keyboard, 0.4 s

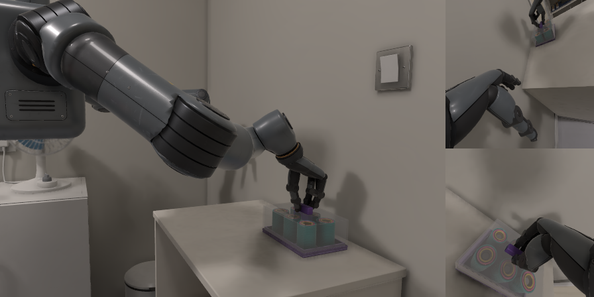R 206 228 840, 0 100 3, 92 -1 39, 10, tips 16 29 123, 24 55 125, 6 56 125, -14 43 57. L -7 168 1292, 0 100 0, -86 -1 51, 96, tips 17 13 122, 29 -106 123, 6 -107 125, -18 -107 121. Camera 319, 0 10 99, 100 -1 0

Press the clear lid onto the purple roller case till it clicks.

R> d1 x10 thumb 0 1 -1 index 0 1 1 middle 0 1 0
